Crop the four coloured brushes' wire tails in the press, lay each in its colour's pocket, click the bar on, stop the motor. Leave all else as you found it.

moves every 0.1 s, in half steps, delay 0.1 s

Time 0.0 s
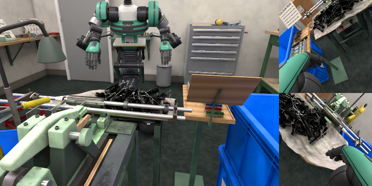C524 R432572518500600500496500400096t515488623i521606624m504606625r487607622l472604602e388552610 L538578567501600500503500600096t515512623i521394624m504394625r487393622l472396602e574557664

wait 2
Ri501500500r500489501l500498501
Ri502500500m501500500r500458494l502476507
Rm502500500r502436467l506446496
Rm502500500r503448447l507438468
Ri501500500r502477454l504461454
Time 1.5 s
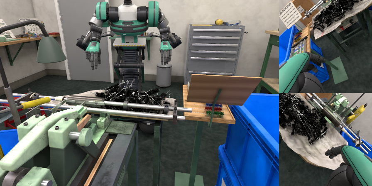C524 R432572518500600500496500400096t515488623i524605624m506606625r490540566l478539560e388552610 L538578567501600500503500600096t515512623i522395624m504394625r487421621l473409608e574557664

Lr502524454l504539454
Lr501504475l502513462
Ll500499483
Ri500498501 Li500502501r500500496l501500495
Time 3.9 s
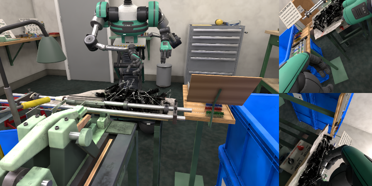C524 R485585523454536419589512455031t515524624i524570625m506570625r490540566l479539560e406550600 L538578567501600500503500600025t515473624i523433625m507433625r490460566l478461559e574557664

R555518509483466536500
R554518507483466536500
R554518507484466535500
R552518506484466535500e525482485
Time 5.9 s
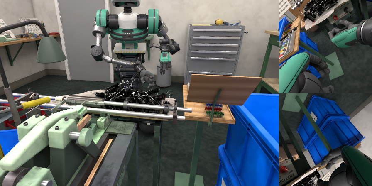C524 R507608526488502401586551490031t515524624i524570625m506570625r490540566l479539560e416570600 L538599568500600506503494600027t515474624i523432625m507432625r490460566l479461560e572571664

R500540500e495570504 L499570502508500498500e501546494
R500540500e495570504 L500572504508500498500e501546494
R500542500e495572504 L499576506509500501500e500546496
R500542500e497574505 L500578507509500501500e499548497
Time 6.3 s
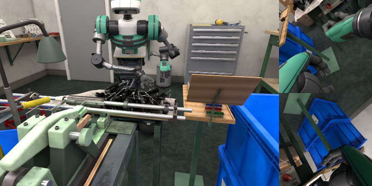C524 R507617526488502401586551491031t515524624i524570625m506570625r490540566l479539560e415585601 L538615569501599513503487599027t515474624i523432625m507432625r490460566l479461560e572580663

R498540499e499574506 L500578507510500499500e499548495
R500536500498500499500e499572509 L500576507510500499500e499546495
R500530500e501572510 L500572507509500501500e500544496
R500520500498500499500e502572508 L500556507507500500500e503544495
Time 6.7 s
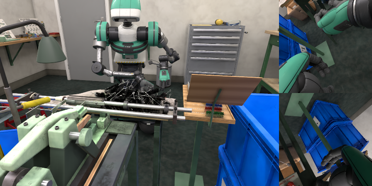C524 R507626526488501401586550490031t515524624i524570625m506570625r490540566l479539560e415605603 L538634571501598521503479598027t515474624i523432625m507432625r490460566l479461560e572593662

Re504556509 L500532504e503534495
R501498498497500501500
L500500500500500500500
hold
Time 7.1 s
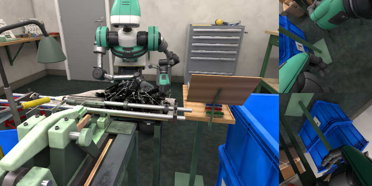C524 R507627525488500401586550490031t515524624i524570625m506570625r490540566l479539560e415612604 L538638571502598522503478598027t515474624i523432625m507432625r490460566l479461560e572597662

hold
hold
L506484490
R499500502 L513460478502500501500
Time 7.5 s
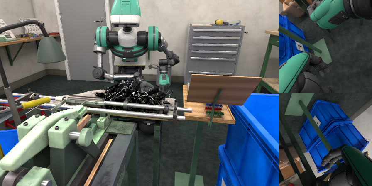C524 R507627525488500401586550490031t515524624i524570625m506570625r490540566l479539560e415612604 L539638571501597522503477597027t515474624i523432625m507432625r490460566l479461560e572597661

L519434465
L524418460
L526408457
L527406455
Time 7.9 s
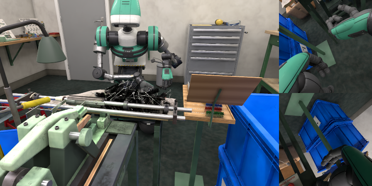C524 R507627525488500401586550490031t515524624i524570625m506570625r490540566l479539560e415612604 L543623563501597523503477597027t515474624i523432625m507432625r490460566l479461560e576598651

L528408454
L528408454501500498500e554446418
L528408454e573404429
L529408455e572384445
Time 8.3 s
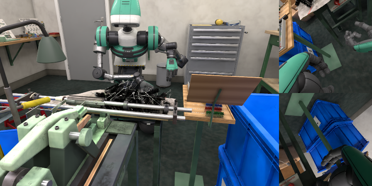C524 R507627525488500401586550490031t515524624i524570625m506570625r490540566l479539560e415612604 L549602554502597523503477597027t515474624i523432625m507432625r490460566l479461560e584593633

L534412455e550402455
L543414458497500501500e529428464
L558420462495502501500
L571426468
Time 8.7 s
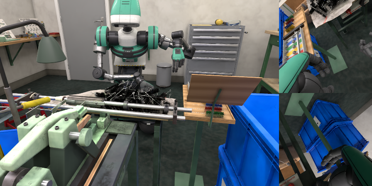C524 R507627526488500401586550490031t515524624i524570625m506570625r490540566l479539560e415612604 L559581543501598521503479598027t515474624i523432625m507432625r490460566l479461560e596570621

L582438476495502501500
L591450484493502500500
L598464491493504500500
R500500500 L604472497491504499500
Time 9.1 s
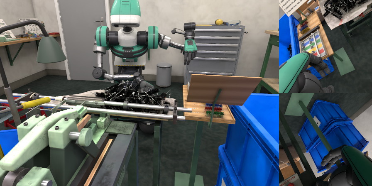C524 R507627525488500401586550490031t515524624i524570625m506570625r490540566l479539560e415612604 L575571540501598518505482598027t515474624i523432625m507432625r490460566l479461560e597567621

L607478501491504499500
L607478501491502499500
L605478500491502499500
L607478501491504499500
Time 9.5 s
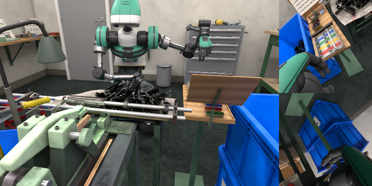C524 R507627525488500401586550490031t515524624i524570625m506570625r490540566l479539560e415612604 L598566540500599511508489599027t515474624i523432625m507432625r490460566l479461560e597569622

L607478501492504498500
L606480502492504498500
L604480501491502499500
L599480501493502500500
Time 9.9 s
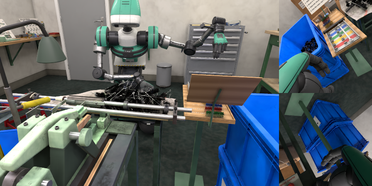C524 R507627525488500401586550490031t515524624i524570625m506570625r490540566l479539560e415612604 L623561540499600504511496599027t515474624i523432625m507432625r490460566l479461560e599561622

L582482500494502499500
L560486501
L532494501497500498500
hold
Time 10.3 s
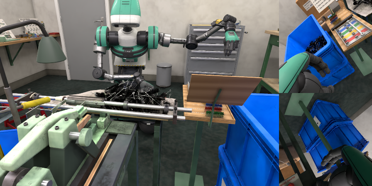C524 R507627525488500401586550490031t515524624i524570625m506570625r490540566l479539560e415612604 L636558541500600501512499599027t515474624i523432625m507432625r490460566l479461560e600551622

hold
hold
hold
B505502497
B514504492
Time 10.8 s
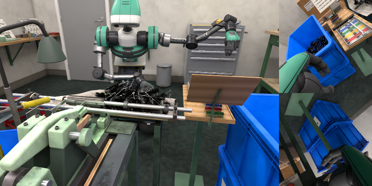C524 R507627525488500401586550490031t515524624i524570625m506570625r490540566l479539560e415612604 L636559540500600500512500599027t515474624i523432625m507432625r490460566l479461560e600552622

B523506487
B527507484
B526507484
B522506487
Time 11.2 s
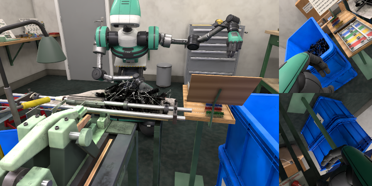C524 R504627516485500401585550487031t515524624i524570625m506570625r490540566l479539560e415612598 L634559526500600500515500599027t515474624i523432625m507432625r490460566l479461560e600552609

B514504492
hold
hold
hold
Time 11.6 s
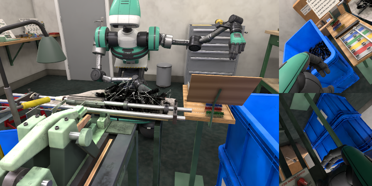C524 R502627509482500402585550485031t515524624i524570625m506570625r490540566l479539560e414612593 L632559516500600501518499598027t515474624i523432625m507432625r490460566l479461560e600552600

hold
hold
hold
hold
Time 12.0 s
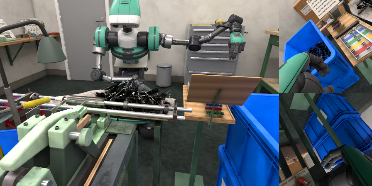C524 R502627509482500402585550485031t515524624i524570625m506570625r490540566l479539560e414612593 L632559516500600500518500598027t515474624i523432625m507432625r490460566l479461560e600552600

hold
hold
R494500475
R489500449
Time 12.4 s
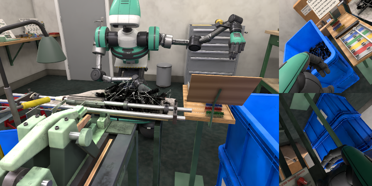C524 R502627509482500402585550485031t515524624i524570625m506570625r490540566l479539560e414612593 L632559516500600500518500598027t515474624i523432625m507432625r490460566l479461560e600552600

R483500423
R481502412
R481500412
R483500423
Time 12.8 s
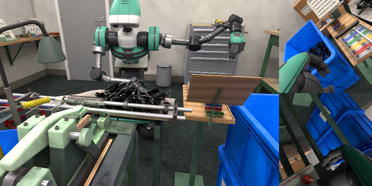C524 R498628494482500402585550484031t515524624i524570625m506570625r490540566l479539560e416609587 L632559516500600500518500598027t515474624i523432625m507432625r490460566l479461560e600552600

R486500438
R489498452
R491498460
R493498465
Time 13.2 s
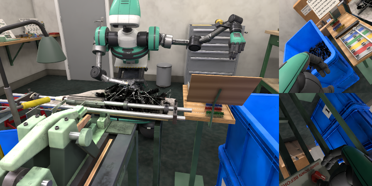C524 R495628479482500402585550484031t515524624i524570625m506570625r490540566l479539560e419603579 L632559516500600500518500598027t515474624i523432625m507432625r490460566l479461560e600552600

R498500480
hold
R500500500
hold
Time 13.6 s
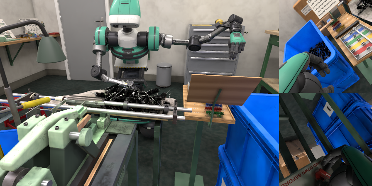C524 R495628476482500402585550485032t515523624i524570625m506570625r490540566l479539560e419603578 L632559516500600500518500598027t515474624i523432625m507432625r490460566l479461560e600552600

Ri500497500m500497500
Ri500495500m500495500
Ri500495500m500495500
Ri500495500m500495500
Ri500495500m500495500
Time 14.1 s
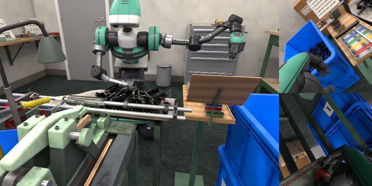C524 R495628476482500402585550485027t515523624i524565625m506564625r490540566l479539560e419603578 L632559516500600500518500598027t515474624i523432625m507432625r490460566l479461560e600552600

Ri500495500m500495500
Ri500495500m500495500
Ri500499500m500495500
Rm500495500
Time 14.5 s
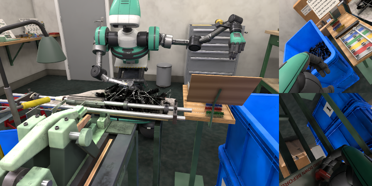C524 R495628476482500402585550485022t515523625i524561626m506558626r490540566l479539560e419603578 L632559516500600500518500598027t515474624i523432625m507432625r490460566l479461560e600552600

Rm500494500
Rt501510498i499494498m500497498r500500499l500500499
Rr500500498l500500498
R497498498499500497500t501511498m500497497r500500497
R497500498497500489500i500496499l500500498
R499500497495502476500t500508499m500496498r500501498
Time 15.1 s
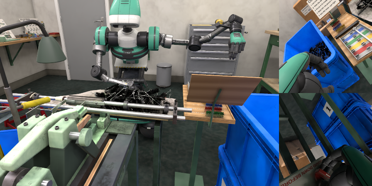C524 R495628476482500402586549485018t515525624i524559625m506557625r490540564l479539558e419603579 L632559516500600500518500598027t515474624i523432625m507432625r490460566l479461560e600552600

R498498496492502463500t501507499i499495499
R496498495491500453500e521530543
R494498494490500454500t501506499m500496499r500500499l500501499e527526541
R494500494491500460500t502508498i500498499m500496498e526518534
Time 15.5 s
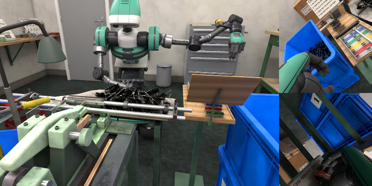C524 R495627476482500402595526482012t513529624i523555624m506556625r490541563l479539557e422608585 L632559516500600500518500598027t515474624i523432625m507432625r490460566l479461560e600552600

R494502494494500464500t503509498i500497499m500495498r500500498l500501498e516508516
R494504494495500462500t503510498e493494489
R496504495493500461500e477482465
R494504494492500458500t505512497i499496499m499493497r500501499
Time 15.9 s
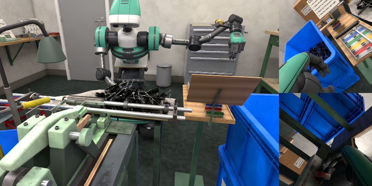C524 R495627476482500402598494482011t511529624i524554624m507556625r490541561l478540555e423609587 L632558516500600500518500598027t515474624i523432625m507432625r490460566l479461560e600552600

R494506494492500451500
R494506494491500445500t505514496i499495498m499492496r500501499l501500499e510474464
R497506493491500445500t506515496r500500499e522472464
R497506493493500454500t506516495m500491496r500500498l500500498
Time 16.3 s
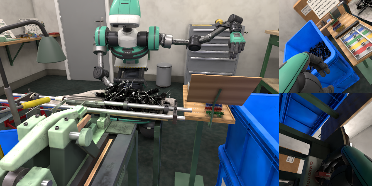C524 R495627476482500402592464483011t510529623i523554624m506556625r490542560l478540555e423605582 L632558517500600500518500598027t515474624i523432625m507432625r490460566l479461560e600552600

R497506493494500464500t507517495i499494498e531478479
R497506493496498475500t507518494m500490495l500501499
Rt507519494r499501499
Rt507520493i498493497m499489494l500501499
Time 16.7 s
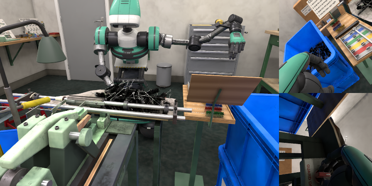C524 R495627476482499402578438486011t510530623i524554624m506557625r490542558l478541553e428601577 L632558516500600500518500598027t515474624i523432625m507432625r490460566l479461560e600552600

Rt507521493i498492497m499488494
Rt508522492i498492496r500501499
Rt508524492i498491496m499487494
hold
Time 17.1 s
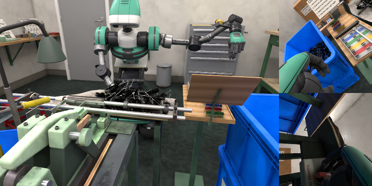C524 R495627476482499402577438486010t509530623i523554624m506556625r490543557l478542552e428601577 L632558517500600500518500598027t515474624i523432625m507432625r490460566l479461560e600552600

R498510492501500494500
R498512492501500487500
R497514489500500484500e536484491
R498514487500500484500e540480491
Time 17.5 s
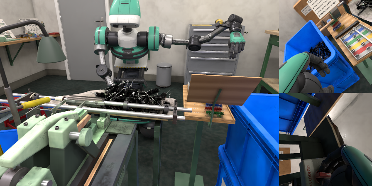C524 R495627476482500402573433487010t508530623i523554624m504556625r490543557l478542552e432600577 L632558517500600500518500598027t515474624i523432625m507432625r490460566l479461560e600552600

Re531486495
hold
hold
hold
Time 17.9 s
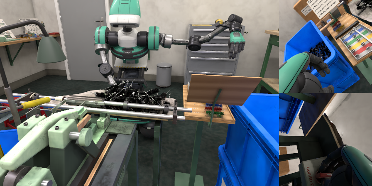C524 R495627476482499402570429487010t507530623i523553624m504557625r490543557l478542552e435598577 L632558517500600500518500598027t515474624i523432625m507432625r490460566l479461560e600552600

hold
hold
hold
hold
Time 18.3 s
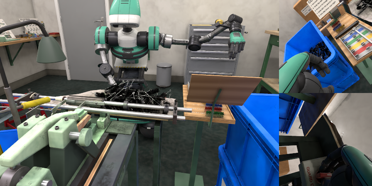C524 R495627476481499402570429487010t507530623i523553624m504557625r490543557l478542552e435598577 L632558517500600500518500598027t515474624i523432625m507432625r490460566l479461560e600552600

hold
hold
hold
hold
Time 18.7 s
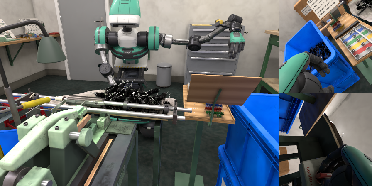C524 R495627476481499402570429487010t507530623i523553624m504557625r490543557l478542552e435598576 L632558517500600500518500598027t515474624i523432625m507432625r490460566l479461560e600552600

hold
hold
hold
hold
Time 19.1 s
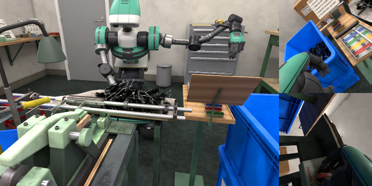C524 R495627476481499402570429487010t507530623i523553624m504557625r490543557l478542552e435598576 L632558517500600500518500598027t515474624i523432625m507432625r490460566l479461560e600552600

hold
hold
hold
hold
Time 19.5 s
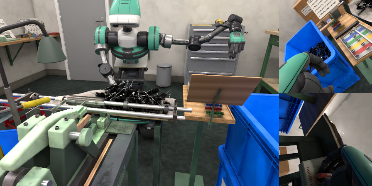C524 R495627476481499402570429487010t507530623i523553624m504557625r490543557l478542552e435598576 L632558517500600500518500598027t515474624i523432625m507432625r490460566l479461560e600552600

hold
hold
hold
hold
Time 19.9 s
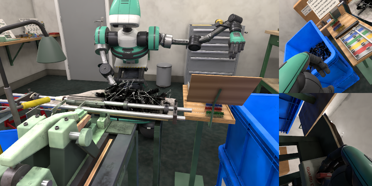C524 R495627476481499402570429487010t507530623i523553624m504557625r490543557l478542552e435598577 L632558517500600500518500598027t515474624i523432625m507432625r490460566l479461560e600552600

hold
hold
hold
hold
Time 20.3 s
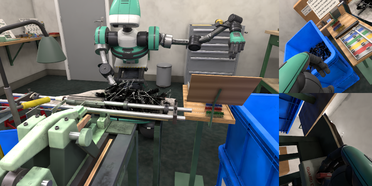C524 R495627476481499402570429487010t507530623i523553624m504557625r490543557l478542552e435598577 L632558517500600500518500598027t515474624i523432625m507432625r490460566l479461560e600552600

hold
hold
R496514488
hold
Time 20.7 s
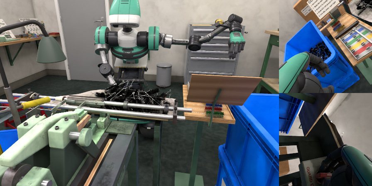C524 R495627476481499402570429487010t507530623i523553624m504557625r490543557l478542552e435598576 L632558517500600500518500598027t515474624i523432625m507432625r490460566l479461560e600552600

hold
hold
hold
hold
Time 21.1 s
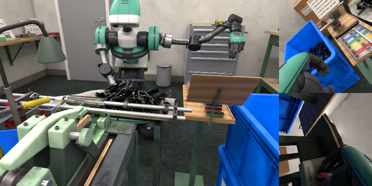C524 R495627476482499402570429487010t507530623i523553624m504557625r490543557l478542552e435598577 L632558517500600500518500598027t515474624i523432625m507432625r490460566l479461560e600552600

hold
hold
hold
hold
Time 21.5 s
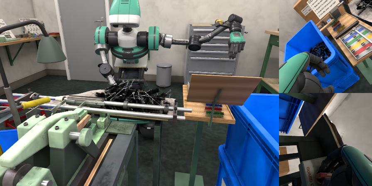C524 R495627476482499402570429487010t507530623i523553624m504557625r490543557l478542552e435598577 L632558517500600500518500598027t515474624i523432625m507432625r490460566l479461560e600552600

hold
hold
hold
hold
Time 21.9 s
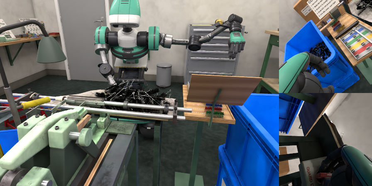C524 R495627476482499402570429487010t507530623i523553624m504557625r490543557l478542552e435598576 L632558517500600500518500598027t515474624i523432625m507432625r490460566l479461560e600552600

hold
hold
hold
hold
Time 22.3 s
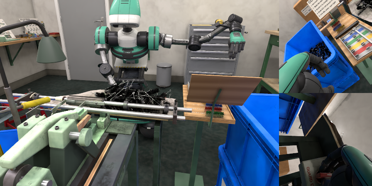C524 R495627476482499402570429487010t507530623i523553624m504557625r490543557l478542552e435598576 L632558517500600500518500598027t515474624i523432625m507432625r490460566l479461560e600552600

hold
hold
R493512491506500506500
R492512498507500511500
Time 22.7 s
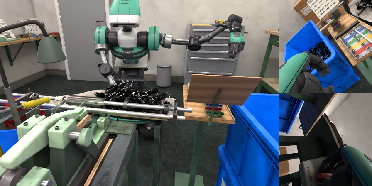C524 R495627476481499402570430487010t507530623i523553624m504557625r490543557l478542552e434599576 L632558517500600500518500598027t515474624i523432625m507432625r490460566l479461560e600552600

R489510503507500511500
R490508506507500511500
R492508505505500508500
R496510502502500504500
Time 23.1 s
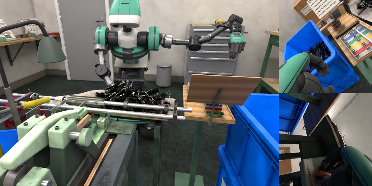C524 R494627477482501402575435485010t512532623i524557625m504557626r490543557l478542552e427600576 L632558516500600500518500598027t515474624i523432625m507432625r490460566l479461560e600552600

hold
hold
hold
hold
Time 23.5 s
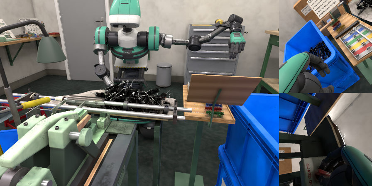C524 R494627477482500402576437486010t514533623i524558625m504557626r490543557l478542552e427600576 L632558516500600500518500598027t515474624i523432625m507432625r490460566l479461560e600552600

hold
hold
hold
hold
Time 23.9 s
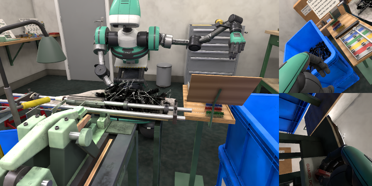C524 R494627477482500402576437486010t514533623i524558625m504558626r490543557l478542552e427600576 L632558516500600500518500598027t515474624i523432625m507432625r490460566l479461560e600552600

hold
hold
hold
hold
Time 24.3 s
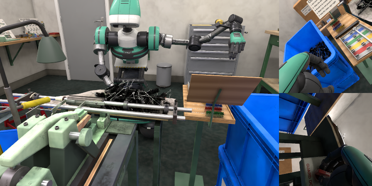C524 R494627477482500402576437486010t514533623i524558625m504558626r490543557l478542552e427600576 L632558516500600500518500598027t515474624i523432625m507432625r490460566l479461560e600552600

hold
hold
hold
hold
